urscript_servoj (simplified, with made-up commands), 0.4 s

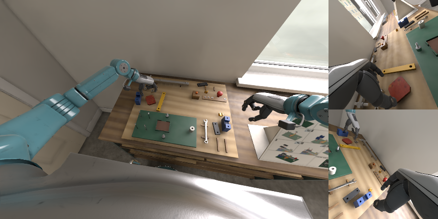R joints 16 65 -10 134 57 -73 25, 411 -290 199, 0 0 -100, 94 35 0, 19, tips 15 23 124, 15 71 126, 7 43 74. L joints 52 35 -48 80 73 -62 -33, 551 177 82, 0 0 -100, -51 86 0, 45, tips 15 -6 125, 15 -88 125, 6 -43 74. Torso joints 326. Base. Camera 130 12 587, 53 9 -85, 17 -99 0
right: servoj([0.2792, 1.1374, -0.1710, 2.3369, 0.9900, -1.2821, 0.4376])
right: rq_move(204)
right: set_thumb([0.015, 0.023, 0.124])
right: set_index([0.015, 0.071, 0.126])
right: set_middle([0.007, 0.043, 0.074])
left: servoj([0.9029, 0.6087, -0.8450, 1.3928, 1.2657, -1.0779, -0.5820])
left: rq_move(137)
left: set_thumb([0.015, -0.006, 0.125])
left: set_index([0.015, -0.088, 0.125])
left: set_middle([0.006, -0.043, 0.074])
set_torso([0.326])
set_base([0.000, 0.000, 0.0000])

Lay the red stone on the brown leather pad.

left: servoj([0.8597, 0.5941, -0.8529, 1.3659, 1.2506, -1.0288, -0.6111])
left: rq_move(136)
